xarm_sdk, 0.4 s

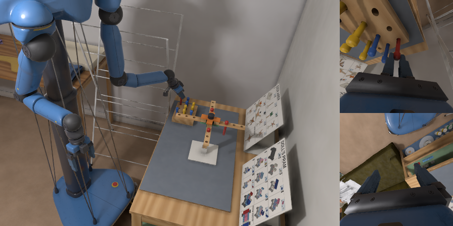R 225 -236 973, 14 -2 -99, 14 99 0, 94. L 340 589 895, 27 45 -85, -86 52 0, 18. Base. Camera 927 -877 2004, -32 71 -63, 88 46 7
right.set_servo_cartesian([224.7, -235.9, 972.9, -179.9, 7.9, 171.9])
right.set_gripper_position(850)
left.set_servo_cartesian([340.4, 588.8, 894.6, -179.9, 31.7, -121.0])
left.set_gripper_position(159)
base.move(0.0, 0.0, 0.0)

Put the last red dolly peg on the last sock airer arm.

right.set_servo_cartesian([224.8, -235.9, 972.8, -179.9, 7.9, 171.9])
left.set_servo_cartesian([345.5, 580.8, 961.2, -179.9, 31.8, -122.0])
left.set_gripper_position(0)
base.move(-0.1, 0.1, 0.0)
